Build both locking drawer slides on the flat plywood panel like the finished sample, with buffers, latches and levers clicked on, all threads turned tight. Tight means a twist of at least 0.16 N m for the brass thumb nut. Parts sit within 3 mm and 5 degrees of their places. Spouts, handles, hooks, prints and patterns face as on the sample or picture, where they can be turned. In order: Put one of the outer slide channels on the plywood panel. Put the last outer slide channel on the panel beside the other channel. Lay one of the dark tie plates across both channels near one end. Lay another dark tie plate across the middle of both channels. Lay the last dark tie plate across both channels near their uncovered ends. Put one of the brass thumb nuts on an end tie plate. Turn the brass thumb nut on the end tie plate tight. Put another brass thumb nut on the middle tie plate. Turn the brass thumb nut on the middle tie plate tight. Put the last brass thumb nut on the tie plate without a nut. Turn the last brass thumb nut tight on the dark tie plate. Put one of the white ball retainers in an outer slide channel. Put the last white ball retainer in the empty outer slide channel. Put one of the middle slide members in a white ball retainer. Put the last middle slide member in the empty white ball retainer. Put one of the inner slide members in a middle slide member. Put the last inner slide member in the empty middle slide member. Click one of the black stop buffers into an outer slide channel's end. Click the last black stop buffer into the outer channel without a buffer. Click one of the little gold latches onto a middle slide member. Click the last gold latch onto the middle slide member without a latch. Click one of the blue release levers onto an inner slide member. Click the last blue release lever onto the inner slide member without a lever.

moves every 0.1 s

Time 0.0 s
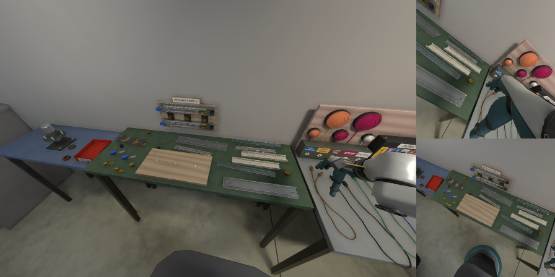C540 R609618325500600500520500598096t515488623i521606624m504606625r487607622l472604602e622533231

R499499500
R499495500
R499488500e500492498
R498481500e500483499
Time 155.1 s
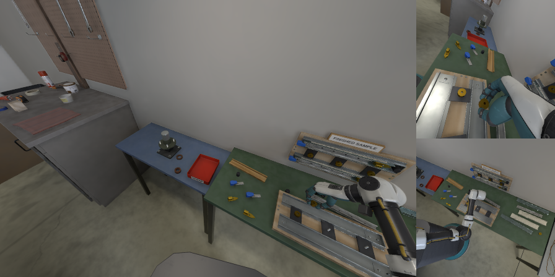C540 R614656321489599492438499578016t515530624i524561625m506561625r490542556l478542551e603615233

Ri498488496r500501500 B488495453
B492497468
B496499486
hold
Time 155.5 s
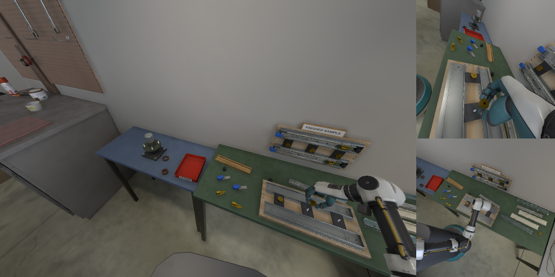C540 R613656322489599492438499578016t515530624i524561625m506561625r490543556l478542551e603615237

hold
hold
hold
hold
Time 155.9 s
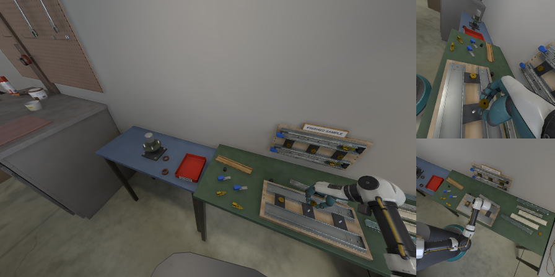C540 R614656321489599492438499578016t515530624i524561625m506561625r490543556l478542551e603615236

hold
hold
hold
hold
R500504497
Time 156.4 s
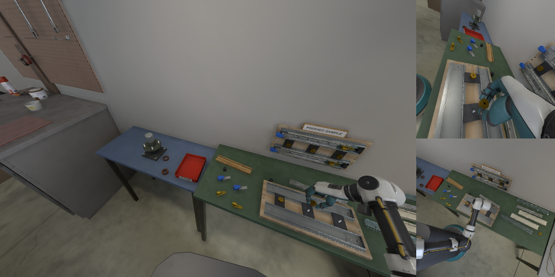C540 R614656321489599492438499578016t515530624i524561625m506561625r490543556l478542551e603615236

R501510494499501500500
R500515495
R499515498
R499512499
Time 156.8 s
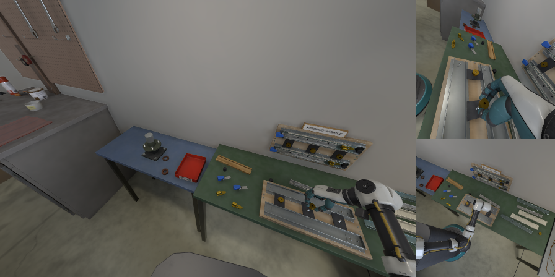C540 R614661320489599491439500579016t515530624i524561625m506561625r490543556l478542551e602617236

R499508500
hold
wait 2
R499498499
Ri497488495m500493497
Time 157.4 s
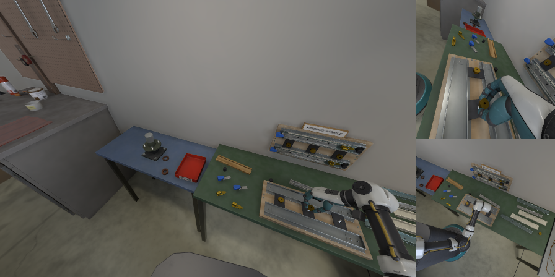C540 R614664320489599491439500579016t515530624i524561625m506561625r490543556l478542551e601617236

R499499499
R499501500
R499504500500500499500
R499506500
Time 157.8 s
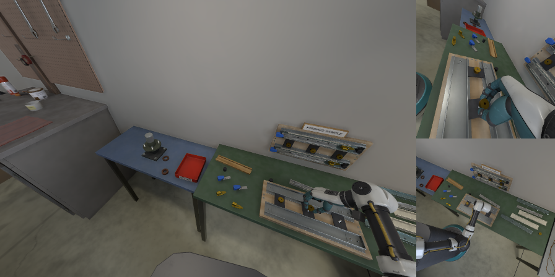C540 R614665320489599491439500579016t515530624i524561625m506561625r490543556l478542551e601618236

R499506499
R499504499
R499502500
R499501500
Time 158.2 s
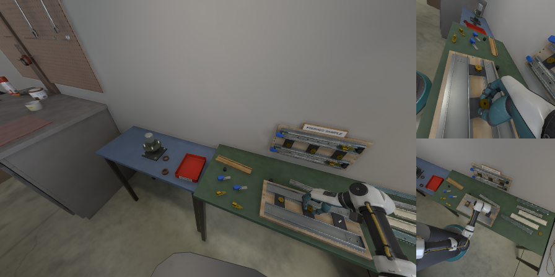C540 R614668320489599491439501579016t515530624i524561625m506561625r490543556l478542551e600619236

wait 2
Rt502514496i498491497m500495498
Rt501505499i499497499m500498499
Rt500499500i500501500m500501500
Rt500497500i500503500m500503500
Rt500495500i500505500m500505500
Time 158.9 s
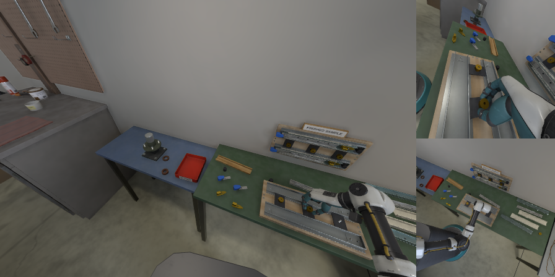C540 R614668320489599491439500579019t515529624i524563625m506562625r490543556l478542551e600619237

Rt500489500i500513500m500513500r500498504l500498504
Rt500492500i500512500m500512500r500499504l500499503
Ri500507500m500508500r500498507l501498506
Rt500499500l500500503
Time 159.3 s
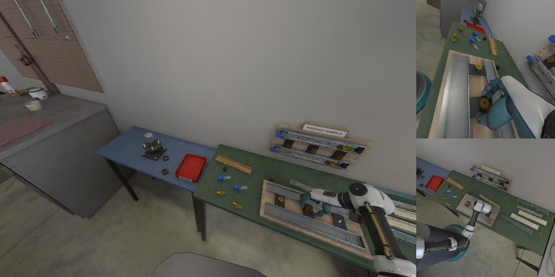C540 R614668320489599491439501579041t515519624i524575625m506575625r490541560l478540554e600619237

Rr500500504l500500503
R499498499501499500500r500500502l500500502
R498498499501495499500r500500502
R498498499502490498500
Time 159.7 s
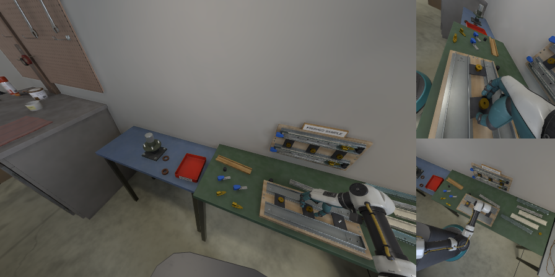C540 R614668320490599492437500577041t515519624i524575625m506575625r490541565l478540558e600619237

R498498500503481496500r500500502l500500501
R498497500505474495500
R498497499506472495500
R498497498506474496500l501499501
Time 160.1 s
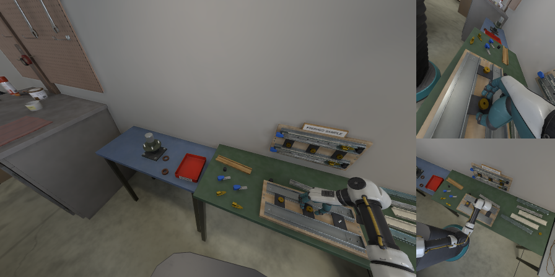C540 R614668320498600496417500555041t515519624i524575625m506575625r490541566l478540559e598618242

R498497498504480498500
R499497499502488499500
R499498499501495499500
hold
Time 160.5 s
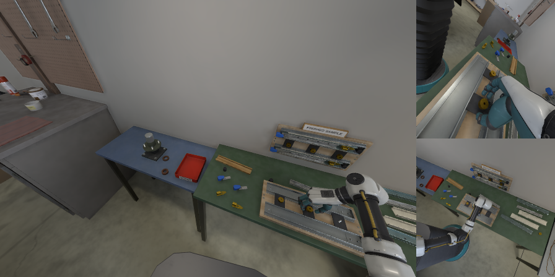C540 R614668320500600500407500538041t515519624i524575625m506575625r490541566l479539560e597618246

hold
R499498500500500500500
hold
hold
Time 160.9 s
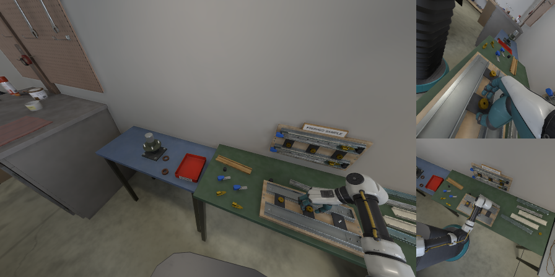C540 R614668320500600500407500538041t515519624i524575625m506575625r490541567l479539560e597618246

Rt500497500i500503500m501502500
hold
Ri500502500
hold
R496499500
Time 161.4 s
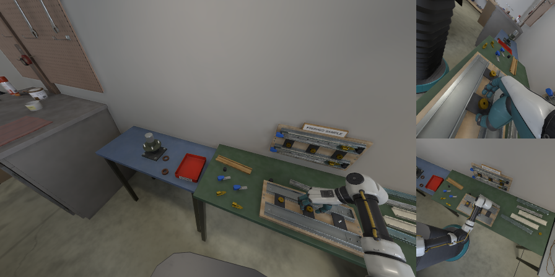C540 R614668320500600500407500538046t515516624i524577625m507577625r490541567l479539560e597618246

R490499503
R485499501
R482499494
R481499492
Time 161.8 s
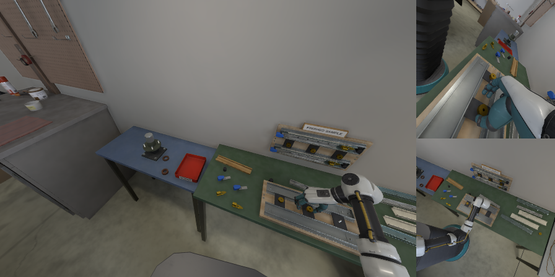C540 R611668320501600500407500538048t514515624i524577625m507577625r490541567l479539560e596620244

R479499498t501503500
R481498508t500504500
R487498517t499506500
R496498521t497506500
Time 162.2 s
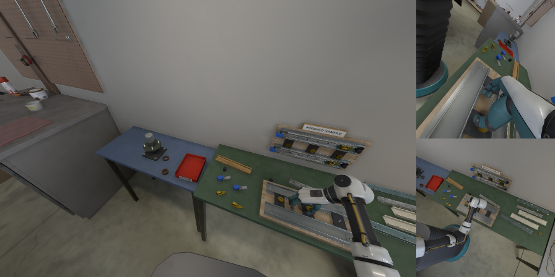C540 R604668322500600500407500538048t520514625i524577625m507577625r490541567l479539560e593623245

R508498521t494506500
R517499513t491501500
R522500502t492496500
R519500490t495493500
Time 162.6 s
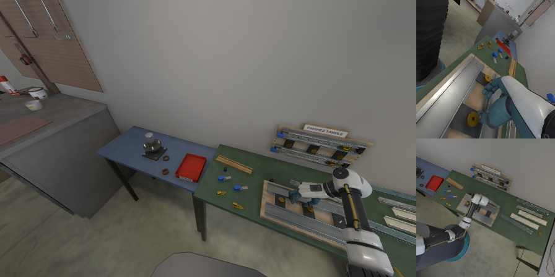C540 R608668326500600500407500538038t513524624i524577625m507577625r490541567l479539560e593620251

R512499482t498492500
R501498479t500494500
R490498481t502496500
R482498489t503498500
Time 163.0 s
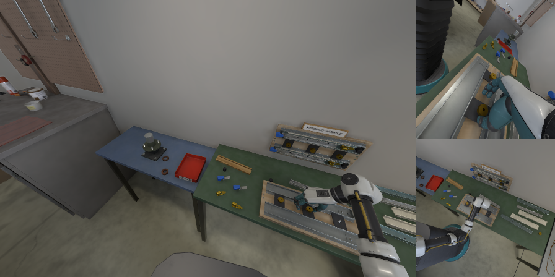C540 R610668320501600500407500538049t510513624i524577625m507577625r490541567l479539560e595620244

R479498499t504501500
R481498509t504504500
R487499517t502507500
R497498521t499509500
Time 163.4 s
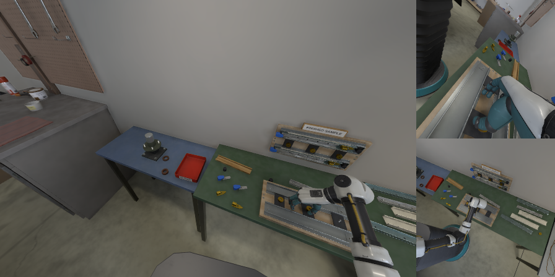C540 R604668321500600500407501538051t520511624i524577625m507577625r490541567l479539560e593623245

R507498521t495508500
R516498515t491507500
R522499505t489500500
R521500492t490494501
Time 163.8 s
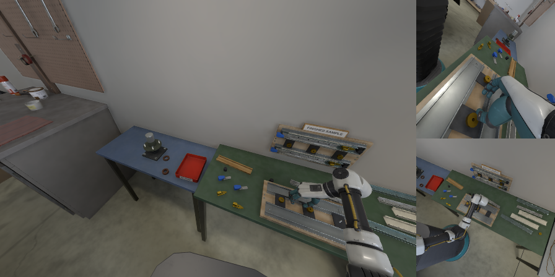C540 R608668326500600500408500538036t516527623i524577625m507577625r490541567l479539560e593620252

R514500482t493490501
R502499478t496490501
R490499479t501492500
R482498487t504495500
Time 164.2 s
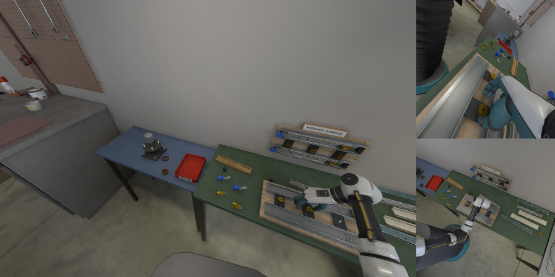C540 R609668320500600500407500538048t508514624i524577625m507577625r490541567l479539560e595620244

R479498498t506499500
R481498509t506503501
R487499518t504507500
R497499521t501510500
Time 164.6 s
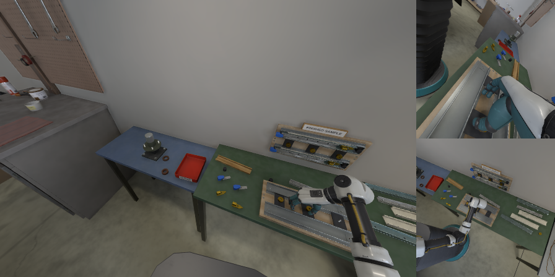C540 R604668321500600500407501538055t518507625i524577625m507577625r490541567l479539560e593623245

R507498521t496510500
R516498515t492510500
R521498507t486507500
R521499496t484497501
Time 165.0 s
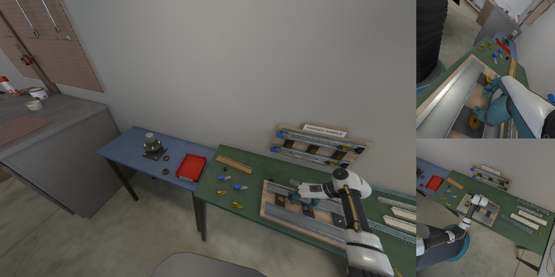C540 R608668326500600500408500539032t524530623i524577625m507577625r490541567l479539560e593620252

R516501485t484489501
R510502481t489484501
R504501485t496482501
Rt503487501
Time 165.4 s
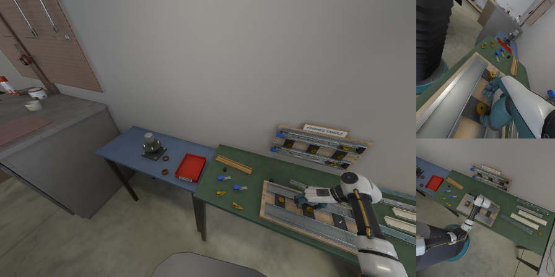C540 R611669321500600500407500538045t506518623i524577625m507577625r490541567l479539560e595619246

Rt506495501
R498497501t507501501
R498498500t506504500
R493498494t504504500
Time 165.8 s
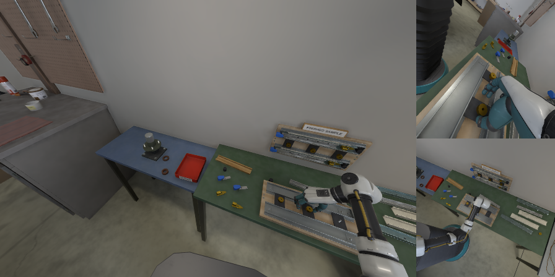C540 R611668321500600500407500538049t513514624i524577625m507577625r490541567l479539560e596619246

R487498489
R481497492
R479497501t501504500
R483498512t500504500
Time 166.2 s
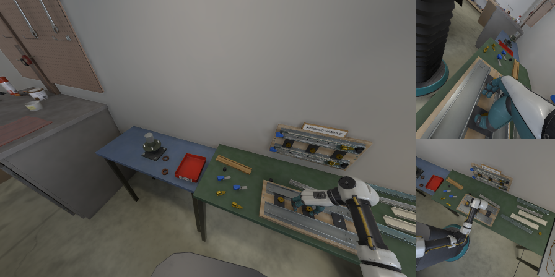C540 R605668319501600500407500538048t516514624i524577625m507577625r490541567l479539560e594622242

R491499519t499505500
R504499520
R513499517t495501500
R520499507t493497500
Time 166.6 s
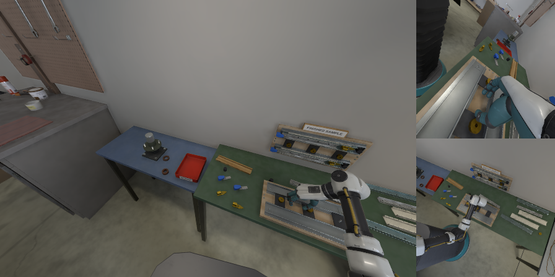C540 R605668325500600500407500538038t519524624i524577625m507577625r490541567l479539560e592621250

R522499496t493493500
R517499485t496490501
R508499478t500489501
R496499478t503492501
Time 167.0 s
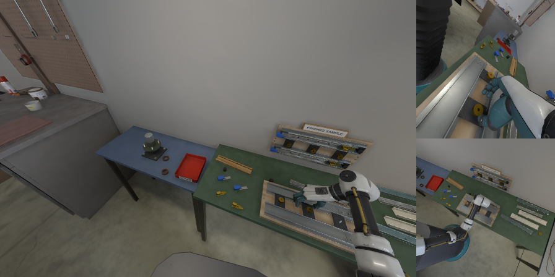C540 R611668323500600500407500538044t509518624i524577625m507577625r490541567l479539560e595619247

R486498483t505496500
R480498494t503500500
R480499503t502503500
R485499513t501504500
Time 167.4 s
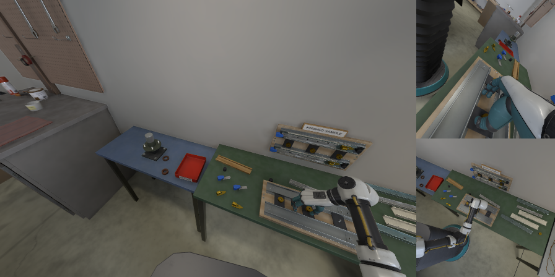C540 R605668319501600500407500538050t515512624i524577625m507577625r490541567l479539560e595622242

R493499519t500505500
R503498520t498505500
R512498517t492504500
R520499508t490499500
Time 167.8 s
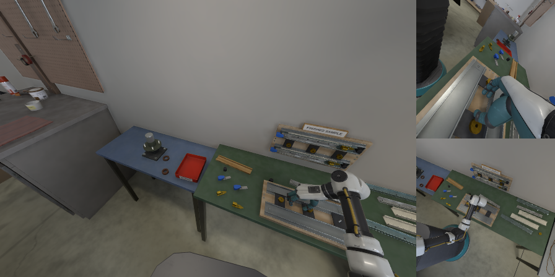C540 R604668325500600500408500538040t522522624i524577625m507577625r490541567l479539560e592622250

R523500497t490493500
R518500486t494491500
R508499478t499490500
R495498478t502492500
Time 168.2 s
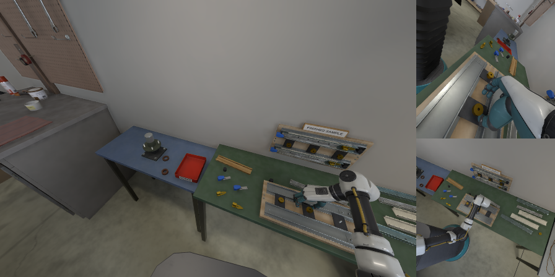C540 R611668322500600500407500538046t509517624i524577625m507577625r490541567l479539560e595619247

R486497483t504496501
R480498494t504500501
R480499504t504503501
R485499514t503504500
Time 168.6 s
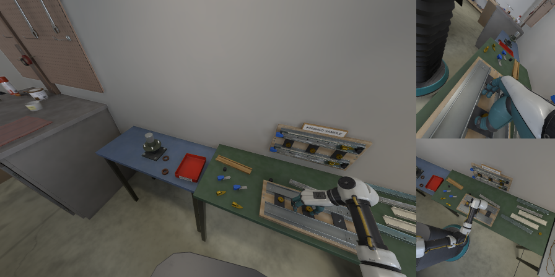C540 R605668319501600500407500538050t515512625i524577625m507577625r490541567l479539560e595622242

R493498519t500505500
R503498519t497505499
R512498517t492505499
R520499508t490500500
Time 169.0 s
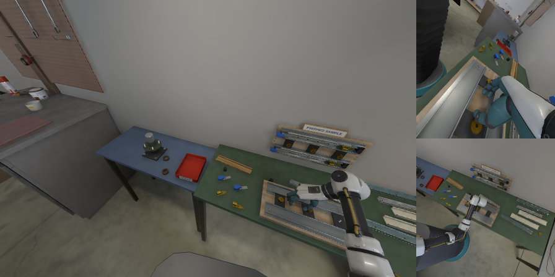C540 R604668325500600500408500538041t522522624i524577625m507577625r490541567l479539560e592622250

R522500498t490494500
R517500486t494490501
R511499479t498489501
R509499480t501491501
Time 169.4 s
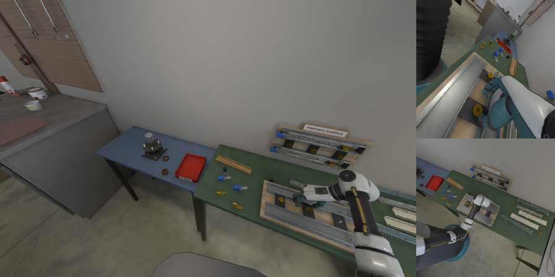C540 R611668323500600500407500538043t508520623i524577625m507577625r490541567l479539560e595619247

R510499486t504495501
R507499495t504500500
Rt504502500
Rt503503500
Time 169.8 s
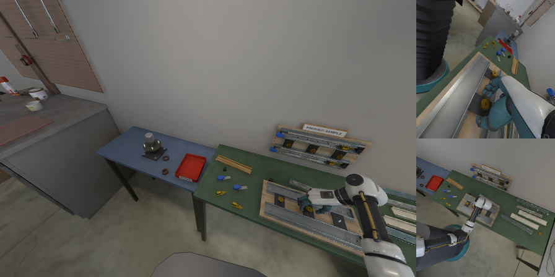C540 R614668320500600500407500538049t513514624i524577625m507577625r490541567l479539560e597618246

hold
R499498499
hold
hold
R498498498
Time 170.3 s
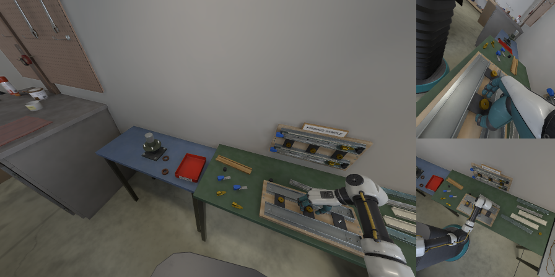C540 R614668319500600500407500538046t515516624i524577625m507577625r490541567l479539560e597618246

hold
hold
hold
Rt500505500i500495500m500496501
hold
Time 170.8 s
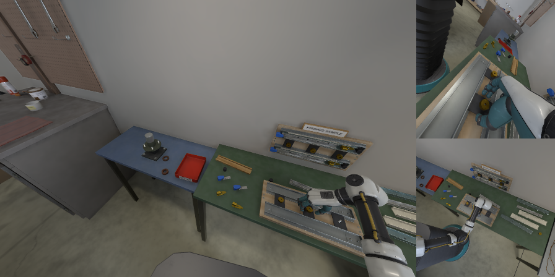C540 R614668319500600500407500538042t515518624i524575625m507575625r490541567l479539560e597618245

Ri500495500m500495500
Rt500504500i500495500m500494500
Rt500504500i500495500m500494500
Rt500504500i500495500m500495500
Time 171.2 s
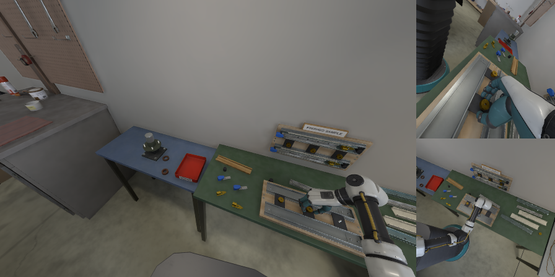C540 R614668319500600500407500538031t515523624i524569625m507568626r490541567l479539560e597618245

Rt500504500i500495500m500494500
Rt500504500i500495500m500494500
Rt500505500i500495500m500495500
Rt500505500i500495500m500499500
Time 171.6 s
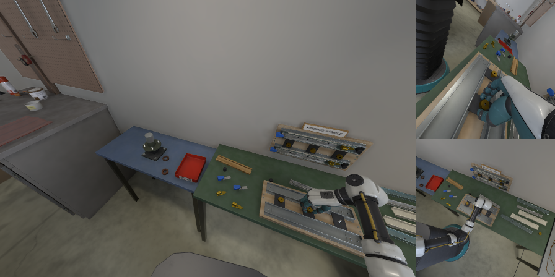C540 R614668319500600500407500538022t515527625i524563625m507564626r490541567l479539560e597618245

Rt500505500i500495500
Rt499500500i500495500
Ri500494500
Rt501511497i499495498m499493497r500500499l500500499
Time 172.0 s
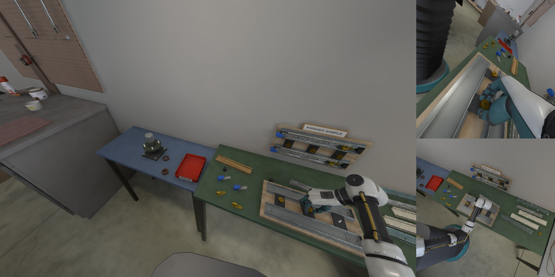C540 R614668319500600500407500538018t515528625i524559626m507564626r490541566l479539560e597618245

Rt502521493i498491496m499489495r500500497l500500497
Rt503528489i497488494m499486494
R499498500500504500500t502523492i498489495m499488495r500500497l501500497
R499497500500513500500r500500497l501501497
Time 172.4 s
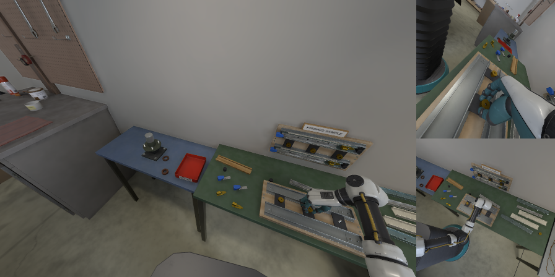C540 R614669319500600500408500539014t515531624i524558625m506563625r490541564l479539557e597618245

R499497500500525500500
R500497500500536500500t502523492m500487495r500500497l500500498
R500498500501543500500t502525490i497488495m500486494r500500497l500500498
R500498500501546499500t502526489i497487495l500500498
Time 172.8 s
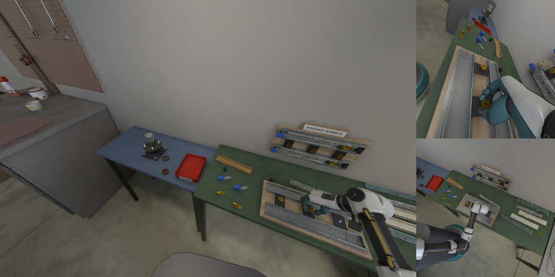C540 R614669319500600499432500573014t515532624i524558625m506563625r491540560l479540554e600619231

R500498500501547499500t502526490m499485493r500501497l500501498
R500498500500547500500
R500498500500547500500
R501498500500547499500m499483493r499501498l500501499
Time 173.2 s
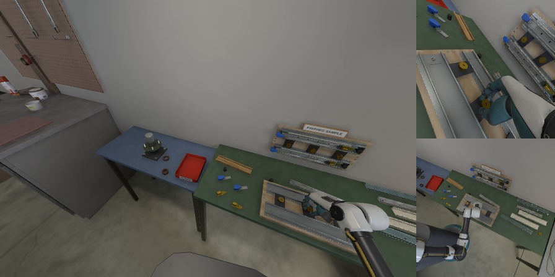C540 R614668319499600500495500600014t513532624i524558625m506565626r491541557l479541552e596623219

R501498499500545499500
R502498499500541499500
R502498499500534499500t507525490i497488495m500482492r500501499
R502497499499526498500
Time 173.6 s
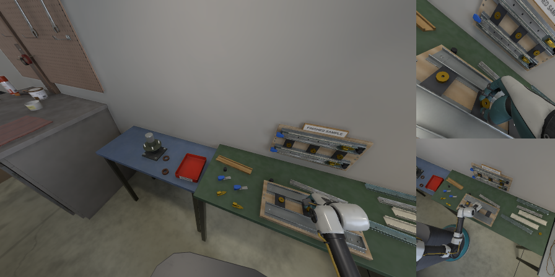C540 R614669319499600501544500590013t510533623i525557625m505565626r490542556l478541551e584632220

R502497499499517499500
hold
Rt511525490
hold
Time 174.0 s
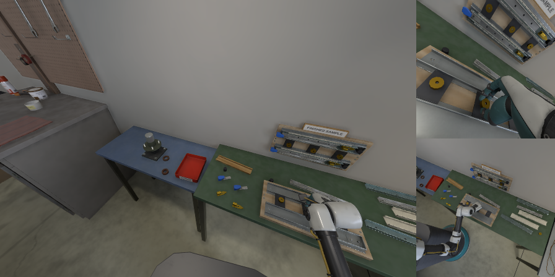C540 R614668319499600501552500585013t510533623i525557625m506565626r490543556l478541551e579634222

hold
R502497498499509499500t512525490m499482491
R502497498499518499500
R502498498499530499500
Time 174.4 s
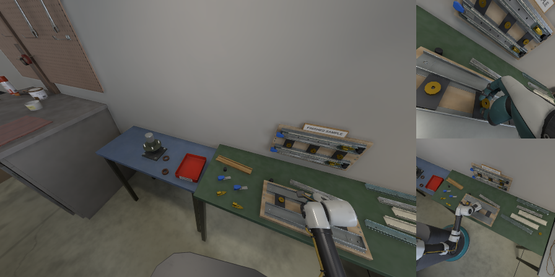C540 R614668320499600501564500577013t510533623i525557625m505564626r490543556l478541551e576636224

R502497498499538499500
R502497497499539499500t513526490i496488495
R502497497499535499500
R502497496499528499500
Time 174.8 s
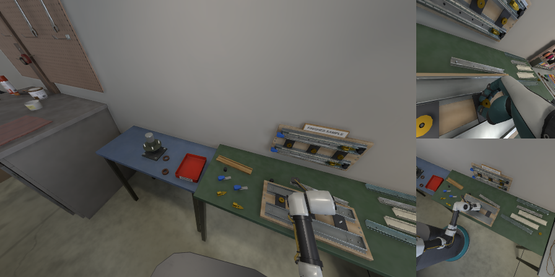C540 R614668320499600501592500540010t518535624i524554624m505565626r490543556l478541551e566639234

R502497494498521499500t506525490i497489496m500479491
R502497493498512499500t496520491i498492497m500483493
R501497492499506499500t494518492
Rt495519491i498492497m499483493
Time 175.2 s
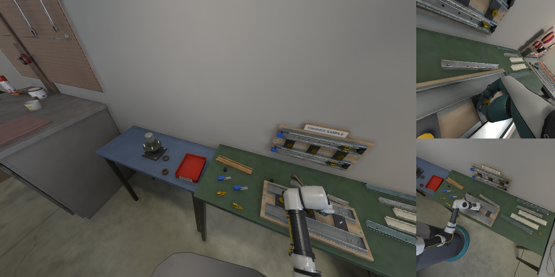C540 R614668320500600502596500527003t523541622i524552623m506565626r490543556l478541551e562639238

Rm499482493
hold
Rt497510496i498496498m500490497
Rt499500500i500501500m501500500
Rt500498500i500503500m500502500
Rt500496500i500504500m500504499
